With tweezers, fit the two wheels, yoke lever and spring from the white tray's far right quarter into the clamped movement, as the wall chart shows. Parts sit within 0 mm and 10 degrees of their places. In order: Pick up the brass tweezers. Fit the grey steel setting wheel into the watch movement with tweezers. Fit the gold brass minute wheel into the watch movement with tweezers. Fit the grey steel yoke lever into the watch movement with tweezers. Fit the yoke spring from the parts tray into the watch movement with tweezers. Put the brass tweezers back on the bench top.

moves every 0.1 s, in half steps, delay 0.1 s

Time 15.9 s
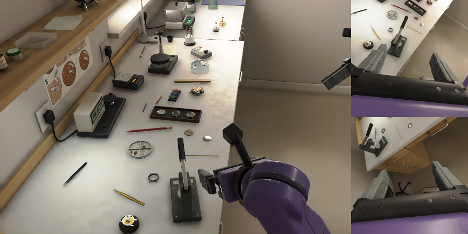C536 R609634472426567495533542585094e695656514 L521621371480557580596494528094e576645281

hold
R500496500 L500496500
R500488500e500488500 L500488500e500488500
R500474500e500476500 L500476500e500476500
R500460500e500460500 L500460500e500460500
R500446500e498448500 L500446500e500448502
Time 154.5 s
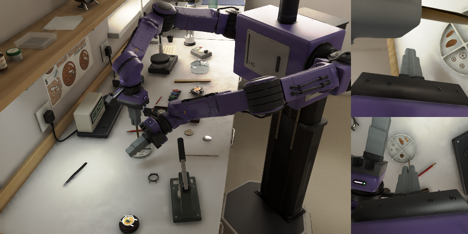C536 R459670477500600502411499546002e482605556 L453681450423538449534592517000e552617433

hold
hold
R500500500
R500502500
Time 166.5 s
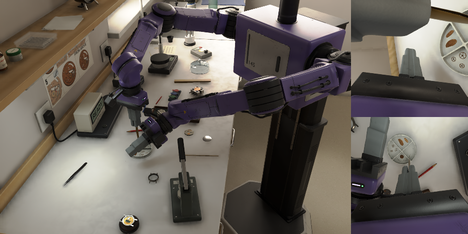C536 R458671477501600501412501548002e481606556 L453681450423538449534592517000e552617433

R500500500500500500504
hold
hold
hold
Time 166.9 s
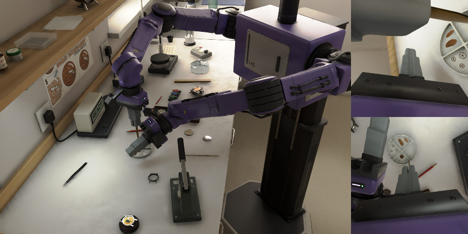C536 R458671477501600501412501548002e481606556 L453681450423538449534592517000e552617433

hold
hold
hold
hold
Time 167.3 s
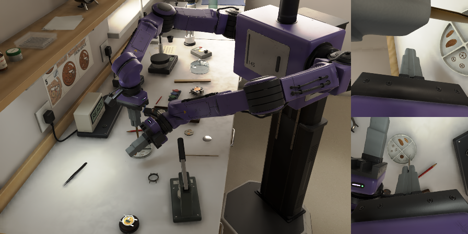C536 R458671477501600501412501548002e481606556 L453681450423538449534592517000e552617433

hold
hold
hold
R500498500
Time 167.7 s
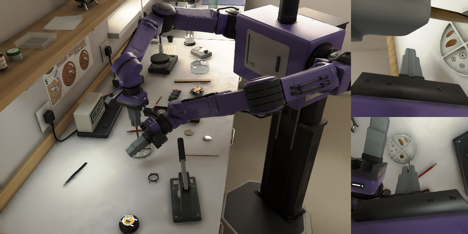C536 R458671477501600501412501548002e481606556 L453681450423538449534592517000e552617433

R500496500
hold
hold
hold
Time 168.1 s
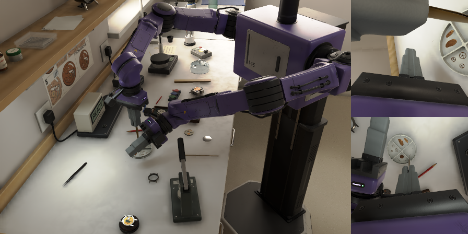C536 R458670477501600501412501548002e481605556 L453681450423538449534592517000e552617433

hold
hold
hold
hold
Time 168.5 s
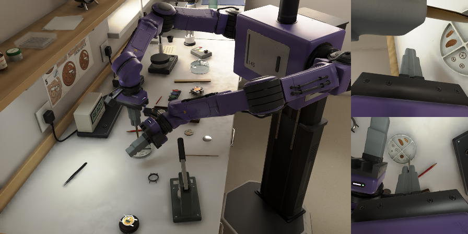C536 R458670477501600501412501548002e481605556 L453681450423538449534592517000e552617433

R502494502 L509482486
R502486504498502500500 L519466473498502500500
R500476510494504496500 L521454473498508498500
R499468520486510495500 L519452485494516496500
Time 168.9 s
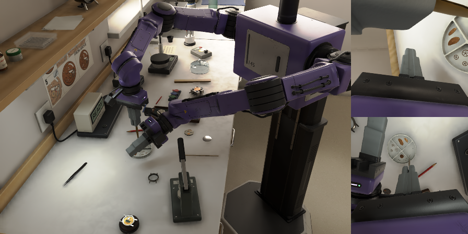C536 R458669477501600500412501548002e481605557 L455678448422538450534592517000e555614430

R495462532478516491500 L510458508492526494500
R492456544469520487500 L505464522490532492500
R490454550465524485500 L501474524492526494500
R492454552463524483500
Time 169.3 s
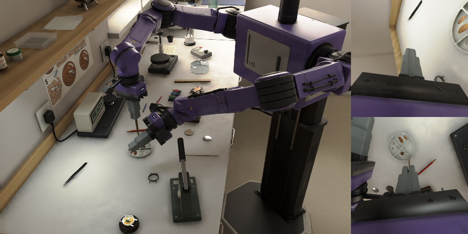C536 R458665480504599491416509553002e480605566 L456672448418538457538592510000e558610426

R494456552463526483500 L500494508498508498500
R496458548465524485500
R497470536474518489500 L500500500
R499482522
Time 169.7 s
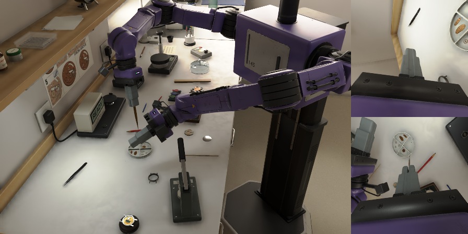C536 R457658488510595471425526560002e480608583 L456670450416539462540591505000e559608424

hold
hold
hold
hold
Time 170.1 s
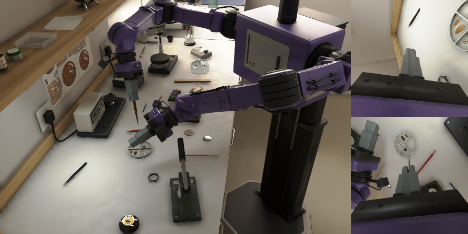C536 R456656491511593464428533561002e481609589 L456670450416539462540591505000e559608424

hold
B500500499
B496500493
B488500481
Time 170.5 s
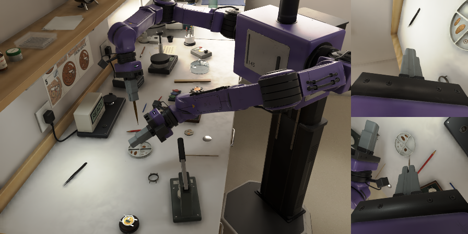C536 R456656491511593464428533561002e481609589 L456670450416539462540591505000e559608424

B478501469
R504496510 L504494510 B470501461
B463501454
R506496504 L504496504 B458501446
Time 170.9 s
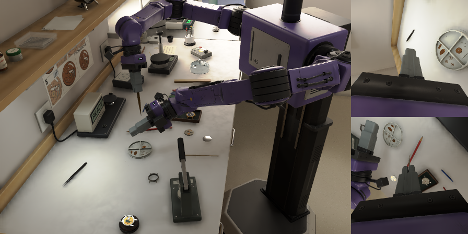C536 R459656510508593463435533569002e495609605 L455671469413539471541591501000e555608433

B453501437
B451502431
R502498504 L502498504 B450502427
B451502428
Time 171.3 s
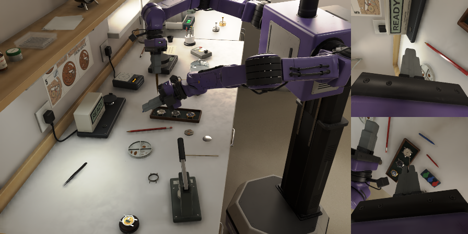C536 R479656550499593463452532581002e539609638 L465671511408539491540591492000e555608457

B454501432
B459501437
B465501446
R496502496 B472500456
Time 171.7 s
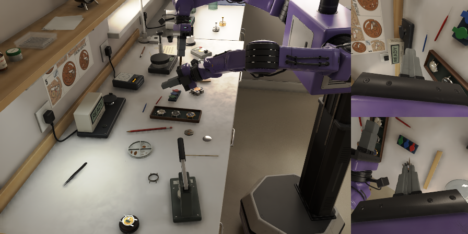C536 R503655582491593463468533589002e576609655 L482670546408539509537591484000e558608474

L496502498 B480499470
R496502496 L496502496 B489499483
R494502494
R494502492 L494504492
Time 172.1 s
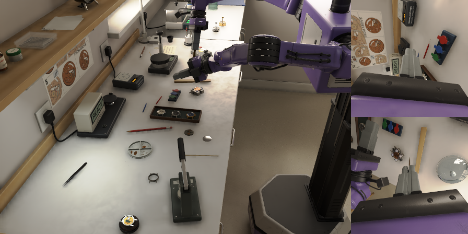C536 R513655592489593464475533591002e588609659 L490670558409539515536591481000e560608479

R494502496
hold
hold
L504498500
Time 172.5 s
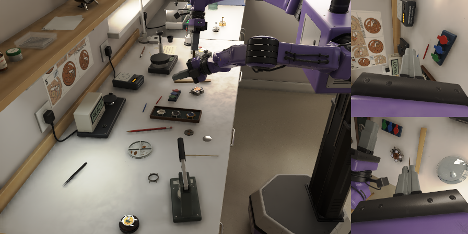C536 R512656592489593464475533591002e588609659 L489671557409539516536591481000e560608478

hold
hold
B500500500
R502500496502502500500 L502500498
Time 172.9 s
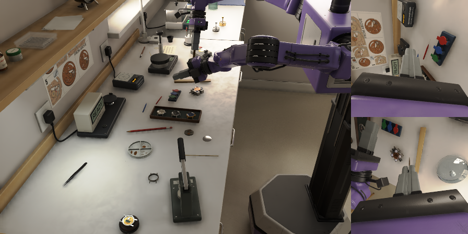C536 R512656592489593464475532591002e588609659 L489671558409539516536591481000e560608479

R505502474512508496500 L507506482
R506506448522514491500 L511514464
R507508424531520485500 L510522454
R506512412537524484500 L510526456
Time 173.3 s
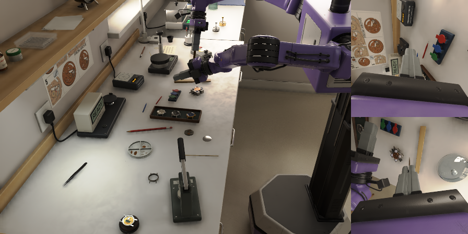C536 R513656588490595470480528594002e583607654 L490672555409539516536591481000e560608476

R506514408539526484500 L507530470
R506516414537526484500 L507532486
R505520424531522487500 L504534498
R503528436526518489500 L502532504
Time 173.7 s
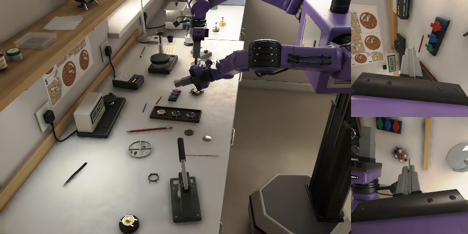C536 R514658574497599491495509599002e574601637 L491676550409539516536591481000e560610474

R502534452 L500524504
R501538466
R501530482
hold
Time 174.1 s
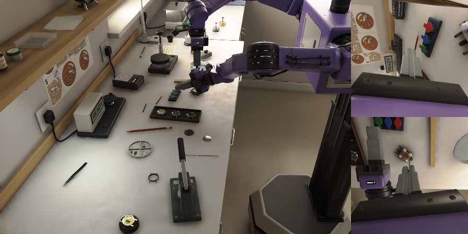C536 R514663567500600500501500600002e570602629 L491680551409539516536591481000e559612475

hold
hold
hold
hold
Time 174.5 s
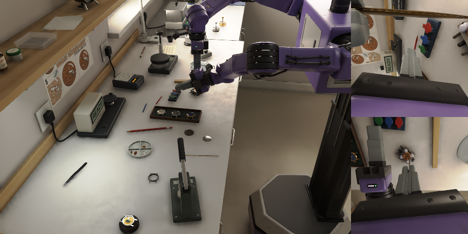C536 R514665566500600500501500600002e570602629 L491680551409539516536591481000e559612475

hold
R500490508496498502490 L500480494
R501480518492494504500 L502462490502496500500
R502470538480486509500 L506448498504490500500
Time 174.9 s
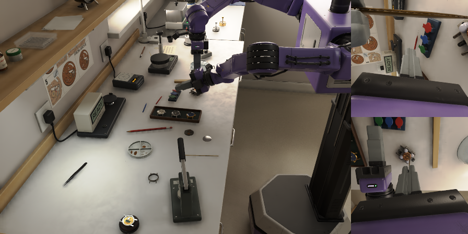C536 R514665566500600499501501600002e570602629 L491680551409539516536591481000e559611475

R502464558471480513500 L511446514508480500500
R503466574465476515500 L515450533510472502500
R503468582463474516500 L520456545512468502500
R503472584463474516500 L516470539
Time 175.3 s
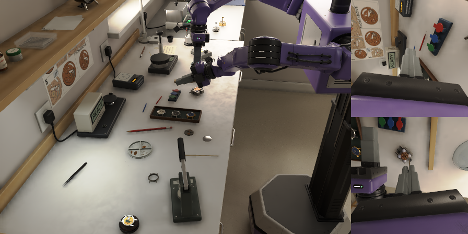C536 R514660575494599484490515598002e578604646 L493671552408538509537592489000e560606479

R503476576463474516500 L511484522506484500500
R502482554473482513500
R501488530
hold
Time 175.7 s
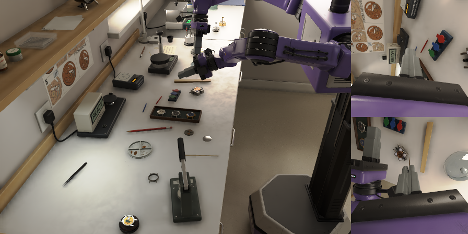C536 R515656585490594467477530593002e585608656 L494668556408538502538592495000e560606484

hold
hold
hold
R500500502 B501500501
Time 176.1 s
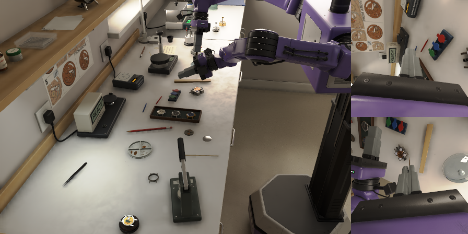C536 R515656586489593464475532591002e587609658 L494668556408538501538592495000e560606484

B507500510
B518500527
R494502496 L496502496 B530501546
R490506492502498498500 B539502560
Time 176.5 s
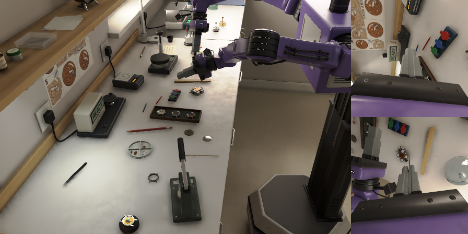C536 R509655581490592463471532590002e573609654 L491667550407538497538593497000e558605478

R490506490 L490506490 B543503567
R496502492 B543503565
B537502556
B528501540
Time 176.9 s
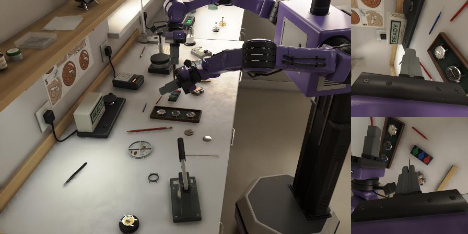C536 R486656552498593463455532583002e537609636 L473669518410539480538592504000e554605461

R506496506 L506494506 B515501522
R506496508
R506496508 L504496508
hold
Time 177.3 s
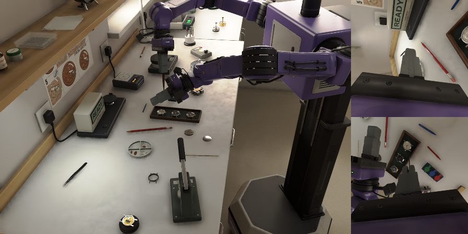C536 R480656543500593463450532580002e530609632 L470668508411538475538592506000e554605457

hold
hold
L498502498
hold
